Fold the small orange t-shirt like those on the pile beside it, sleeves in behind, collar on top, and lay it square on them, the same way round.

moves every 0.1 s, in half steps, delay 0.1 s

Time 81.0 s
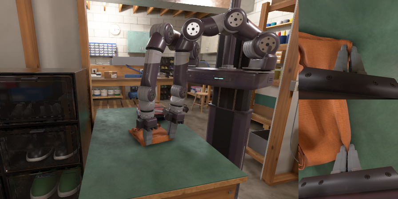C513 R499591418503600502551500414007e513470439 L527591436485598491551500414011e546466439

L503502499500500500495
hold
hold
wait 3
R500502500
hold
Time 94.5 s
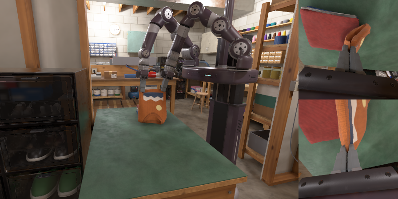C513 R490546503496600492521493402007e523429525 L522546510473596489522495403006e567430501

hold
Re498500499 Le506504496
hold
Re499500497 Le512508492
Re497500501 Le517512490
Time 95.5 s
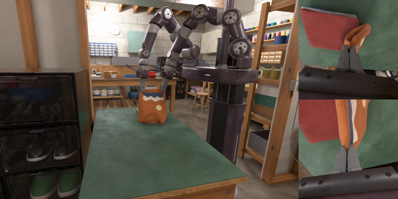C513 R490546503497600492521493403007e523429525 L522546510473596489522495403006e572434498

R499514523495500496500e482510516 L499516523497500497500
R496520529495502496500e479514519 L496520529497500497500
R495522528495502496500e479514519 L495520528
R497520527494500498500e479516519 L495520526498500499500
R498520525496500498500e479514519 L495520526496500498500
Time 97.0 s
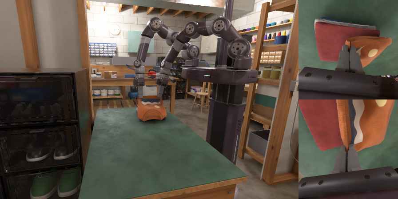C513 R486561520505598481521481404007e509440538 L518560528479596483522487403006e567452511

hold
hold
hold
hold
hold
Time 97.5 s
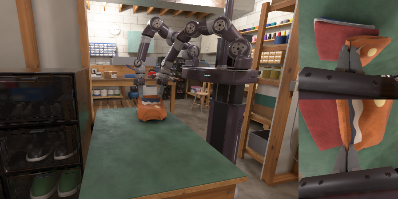C513 R486561520505598481520481404007e510440538 L519560527479596483522488403006e567451511

hold
hold
hold
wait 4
R503498497 L503498497 B499499500
R503498493 L503498493 B499497500
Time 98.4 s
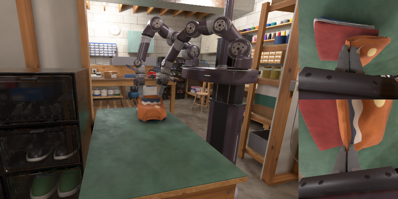C513 R487561520505598481520481404007e510440538 L519560527479596483522488403006e567451511

R503498488 L503498488 B498495500
R502498486 L502498486 B496494500
R501498481 L501498481 B495492501
R503496477 L503498477 B495490501
R502496475 L505498474 B494489500
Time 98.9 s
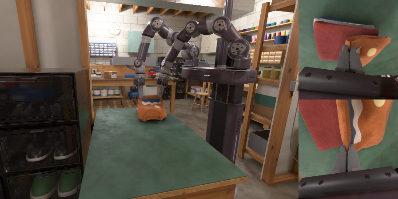C513 R486561520505598482521481404007e510440539 L519560527479596483522488403006e567450512

R503498473 L503498473 B493488500
R504498471 L502498470 B493487501
R502498470 L503498468 B493486501
R500498470 L503498468 B492486500
R501498468 L504500469 B492486500
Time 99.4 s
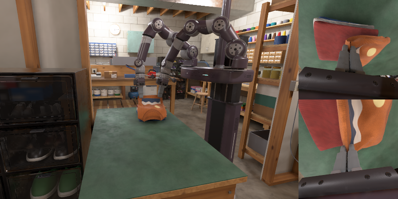C513 R487561520505598482521481404007e511441541 L519560527479596483522488403006e566448515

R503496468 L504498469 B492487501
R504496471 L504496471 B493487501
R503498473 L503498473 B494488500
R501498477 L502500475 B494489500
R501498478 L502498479 B495491501
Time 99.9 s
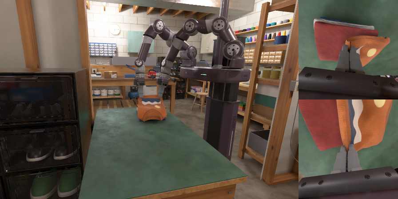C513 R487560520505598482521481404007e513442544 L519560527479596483523488403006e565447519

R503498482 L503498484 B496493501
R502498486 L504498486 B497494500
R502498490 L505498489 B497496500
L502498494
hold
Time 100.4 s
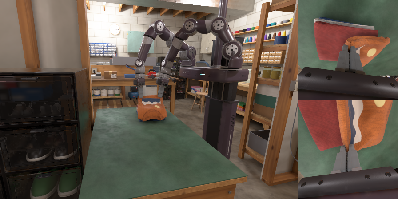C513 R487561520505598481521481404007e513443546 L519560527479596483523488403006e565446521

hold
R501498498
hold
hold
hold
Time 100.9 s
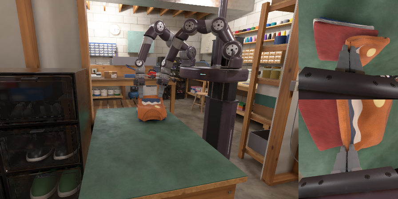C513 R487561520505598481521481404007e513443546 L519560527479596483523488403006e565446521

hold
hold
R500502504498500499500 L502502505
R500506511497500497500 L499508513502500501500
R501510513495500496500 L497512518504502502500
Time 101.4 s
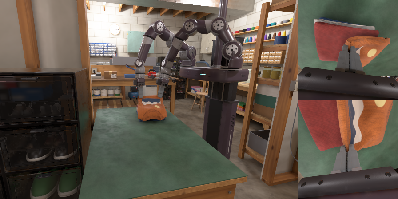C513 R487561521506598481521480404007e513443547 L519561528479596483523488403006e565446521

R500512515495500496500 L498512521504502502500
R499512517495502496500 L498512521504500502500
R498512519495502496500 L498514521506500502500
R498516521497500497500 L497516523
R497520523497500497500 L498520525504502500500
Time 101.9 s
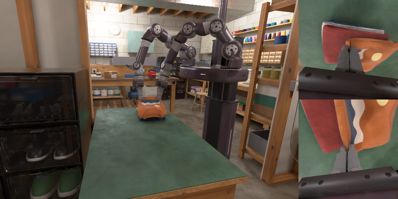C513 R485565525510597477520475405007e509447551 L517565533477596486523492403006e564450524

R497520523495500496500 L497520527504502500500
R499520523495500496500 L495520526
R498520525496500498500 L498520525504500502500
R496520524496500498500 L499520523
R498518521497500497500 L499518522504500500500
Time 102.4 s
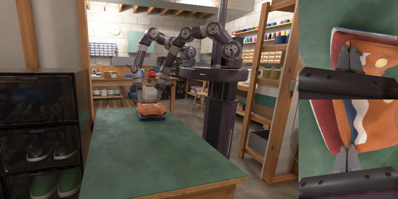C513 R484571531513595473519471406007e505452556 L516570540477597489522494403006e562456528

R498516519 L498518521
R499514517498500499500 L498516519502502501500
R499514517 L499514517
R500512515 L498512514
R501512513 L499512513502500501500
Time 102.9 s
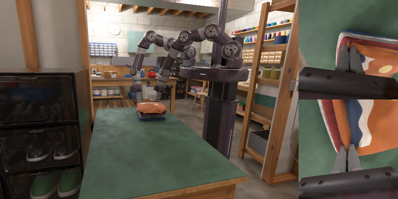C513 R483575537515594471519468407008e502457561 L515575546477597491521496402007e561461531

R500510511
L500508504
hold
hold
hold
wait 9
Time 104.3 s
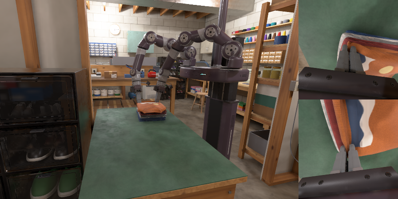C513 R483576538515594470518468407009e501458562 L515575547477597491521496402007e561462532

hold
hold
hold
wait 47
R502500501506500502500 L502502501
R502494501 L502496501503500499500
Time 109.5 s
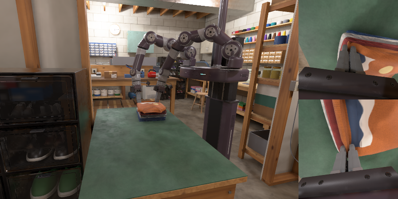C513 R483576538515594470518468407008e501458562 L515575547477597491521496402007e561462532

R504490502506500501500 L504492502
R507488503 L506488502502500501500
R509490504 L507490505
R512494503 L511494505502500501490
R513496501 L511496505
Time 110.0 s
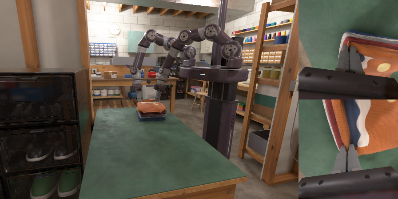C513 R483573539514595473518471406007e503455561 L515573548477597492521497402006e562460532

R510500502 L509500504
R506502501 L505502504
R504504500 L503504503
hold
hold
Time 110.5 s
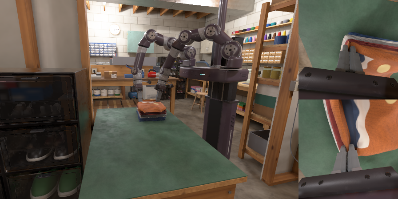C513 R485574539515595474519471406007e503454561 L516574549477597492521497402005e562460533

R503500499 L503500499
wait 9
R503498499497500501535 L503500499498500499537
R503496499496500500500 L503498497
R501496503 L503498499
R500494504498500499500 L502496501499500502500
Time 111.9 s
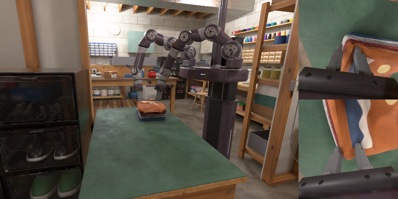C513 R485574539515595472519470407042e502455562 L516574549477597492521497402042e562460533

R502492505 L503494503
R502490505 L502492505
R502486505 L501488503
R500482504 L502482501
R498474504 L503472499
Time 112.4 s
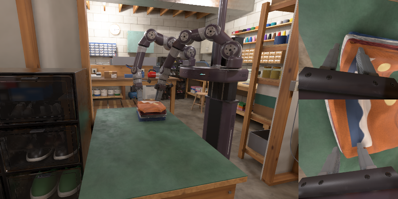C513 R485572541515595471519469407042e503453563 L516572550477597491521496402042e563459533

R498464506 L503464499
R495456507 L504456495
R493450506 L504450491
R492448508 L506448487
R492452508 L506452487
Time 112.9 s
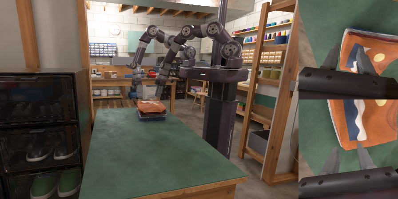C513 R483562542515595471519469407042e506445565 L517562549477597491521497402042e565450531

R496470505 L504470491
hold
hold
hold
hold
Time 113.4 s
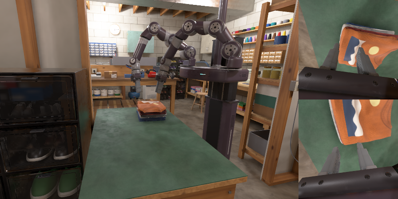C513 R481556544515595471519469407042e508441567 L517556547477597491521496402042e567445529

hold
R505498498 L504498500
R503498497 L504498500
hold
hold
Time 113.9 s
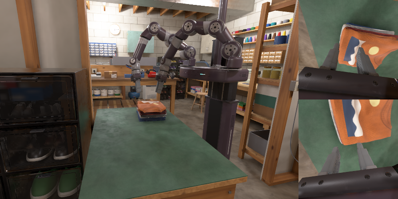C513 R482556543515595471519469407042e508441567 L517556547477597491521496402042e567445529

hold
R505490504502500501540 L507490490500500500540
R504482511503500503540 L511480481501500503540
R503478512505500504532 L514474473501500503540
R504476515507500505500 L516470468501500503516
R503474519507500505500 L517466461501500503500
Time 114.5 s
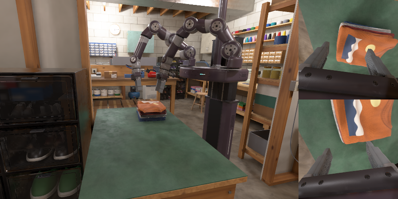C513 R482553545513595473519471406082e510438567 L518553544476597492521497402087e568441527

R502472520507500505500 L517466460500500504500
R505470524508500506500 L517466455500500504500e527468468
R507470525508500506500 L519464451500500504500e528468464
R507468525508500506500 L520466448500500504500e528468464
R506468527508500506500 L522468444501500503500e527470462
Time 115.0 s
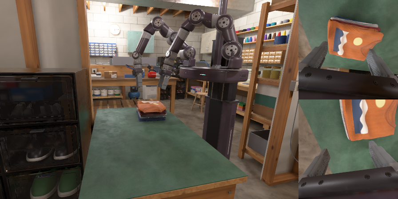C513 R482546551508597479520478405094e515431569 L522544532472596493521499402094e575432518

R508472527510500507500 L520474443503500503500
R507472529510500507500 L519476441503500503500
R507472529508500506500 L520478439504500502500
R509474530507500505500 L520478439506500501500
R512478529507500505500 L520478439506500501500
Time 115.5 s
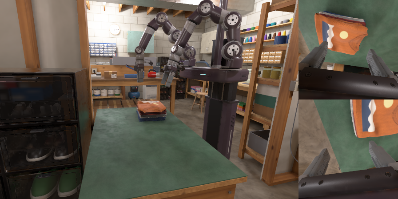C513 R483538559502599487521487403094e521424572 L527537517469595497520503402094e582424507

R512478527508500506500 L519480441504500502500
R510478526509500504500 L516484442504500502500
R513480525507500503500 L516484444506502501500
R512484523506500502500 L513486445
R512486523506500502500 L512490446504500500500
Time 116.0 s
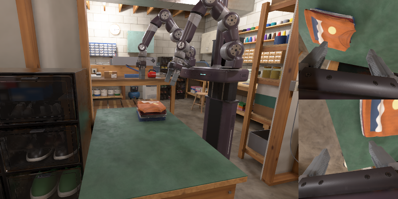C513 R486532567498600494521494402094e527418574 L531532501468595502520509402094e580415497

R512486523506500502500e515486506 L512490451506500501500e505492463
R514486519505500504500 L513492455
R513490516505500504500 L515496461502500501500
R508488512 L512494468502500501500
R506496507 L506498481
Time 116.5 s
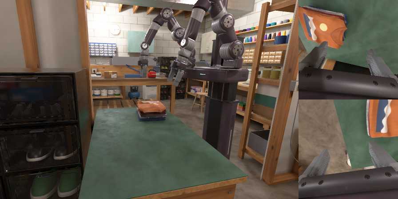C513 R488529572495600498522499402094e532415576 L534530488467594506519513403094e581412489

R503498503 L501500494500500500500
hold
hold
R505500493502494501500
R507504488502488501500
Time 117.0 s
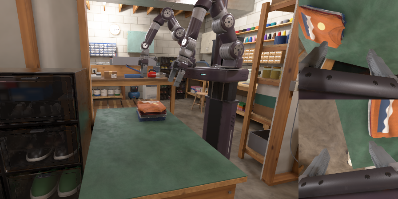C513 R489529573495600498522500402094e532415576 L534530486467594507519514403094e581412487

R508506482501484498500
R508506482501482498500 L503498499
R509508480501478498500
R510510476500474500500
R508510475500474500500
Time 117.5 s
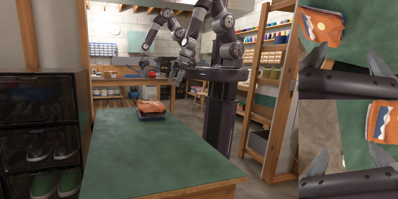C513 R490531569496600499537501407094e531416574 L534530486467594507519514403094e581412487

R511512474501472498500
R512516472501470498500
R512518472501468498500
R510518472501468498500
R511518470500466500500
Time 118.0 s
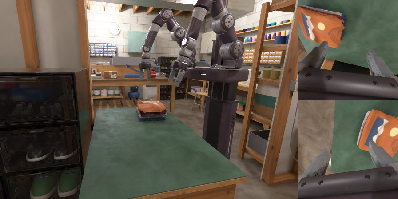C513 R493535562498600499561501420094e528418569 L534530486467594507519514403094e581412487

R513520471500464500500
R513522471501464498500
R513522471501464498500
R513524471501464498500
R513524471501464498500
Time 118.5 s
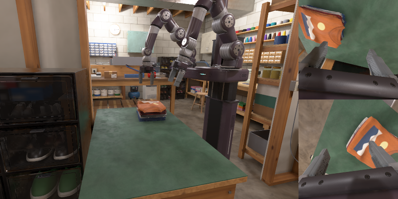C513 R495542554499600500583500445094e525422563 L534530486467594507519514403094e581412487

R510526472500466500500
R510526472500470500500
R511528474500472500500
R511528474500472500500
R510528476500474500500
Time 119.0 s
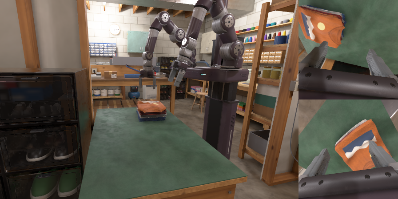C513 R497549546500600501596500473094e522427556 L534530486467594507519514403094e581412487

R510530476499474502500
R510530476497474501500
R507528479498476499500
R508528482500478500500
R510526482500480500500
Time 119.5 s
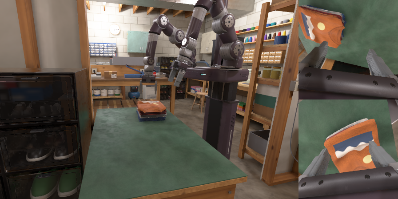C513 R499558539500600501600500498094e519434549 L534530486467594507519514403094e581412487

R507524483500480500500
R506524485500482500500
R506522487499484502500
R505516489497486501500
R506514492498488499500
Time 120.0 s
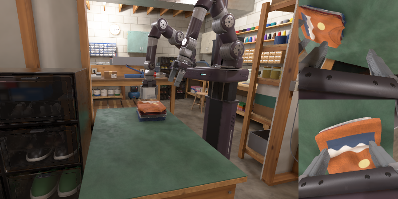C513 R501565535500600501599500515094e517441544 L534530486467594507519514403094e581412487

R504508495500494500500
hold
hold
hold
hold
hold
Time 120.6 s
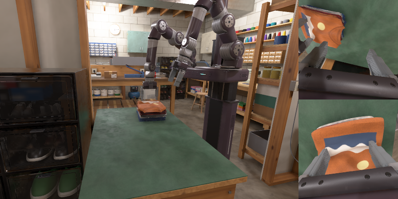C513 R501567534500600501598500521094e517442543 L534530486467594507519514403094e581412487

R501498503
hold
R499498502
hold
R502498501
hold
R502502501
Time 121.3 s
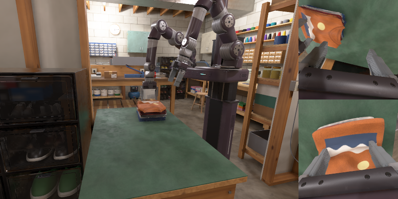C513 R501567534500600501598500521094e516442543 L534530486467594507519514403094e581412487

R502508501
R502510501
R503508499
R503508499
R504508502
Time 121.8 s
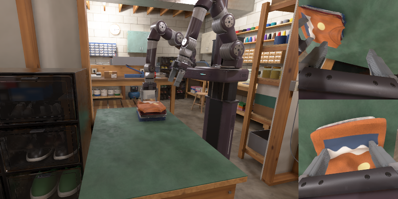C513 R501570534500600501598500521094e516444542 L534530486467594507519514403094e581412487

R504508502
R502508501
R503508499
R503508499
R502508501
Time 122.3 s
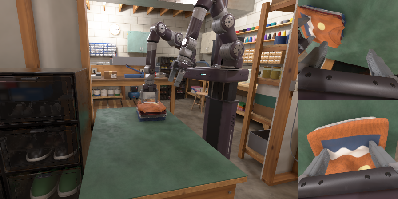C513 R501572534500600501598500521094e515447542 L534530486467594507519514403094e581412487

R502508501497500501500
R502508501
R502510501
R503510499
R503508499
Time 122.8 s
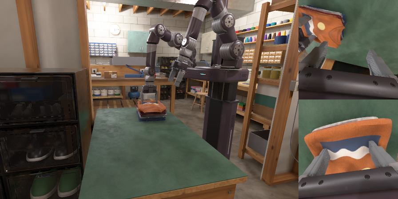C513 R501575534500600500598500521094e514449542 L534530486467594507519514403094e581412487

R502498501
hold
hold
hold
hold
hold
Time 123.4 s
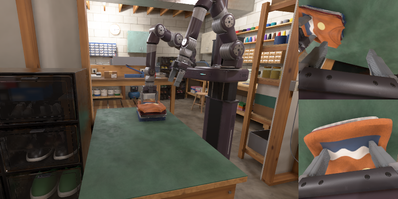C513 R501575534500600500598500521094e514449541 L534530486467594507519514403094e581412487

R502494501
R502488501
R502482501
R502478501500498500500
R502472501
R501466503
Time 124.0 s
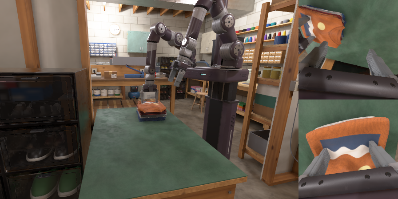C513 R501572534500600500598500521094e515446542 L534530486467594507519514403094e581412487

R501460503
R500456504503500499500
R499448513
R496438520500500500500
R492432529
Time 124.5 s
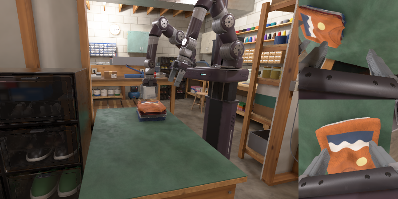C513 R501561535500600501598500522094e519437546 L534530486467594507519514403094e581412487

R490430537
R491434542
R490440544
R487446545
R486452548
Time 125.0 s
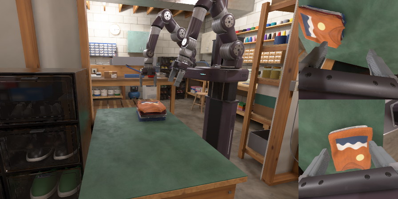C513 R498543545500600500598500522094e526423557 L535530486467594507519514403094e581412487

R487460551
R487464551
R488468549
R489474545
R489480541
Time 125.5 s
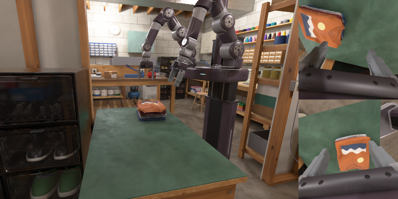C513 R494532558500600500598500522094e531416568 L534530486467594507519514403094e581412487

R491484531
R495490517
R499496506
hold
hold
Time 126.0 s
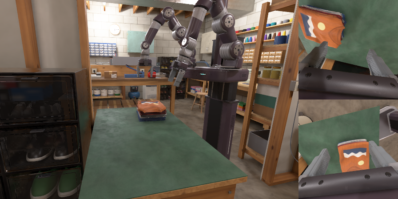C513 R492529565500600500598500522094e532415572 L534530486467594507519514403094e581412487

hold
hold
R504498500
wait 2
R503498499
hold
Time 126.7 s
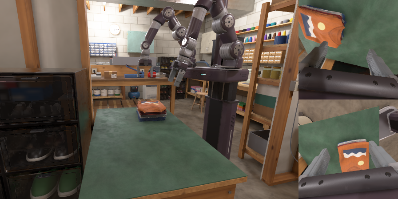C513 R492529565500600500598500522094e532415572 L534530486467594507519514403094e581412487

hold
hold
hold
hold
hold
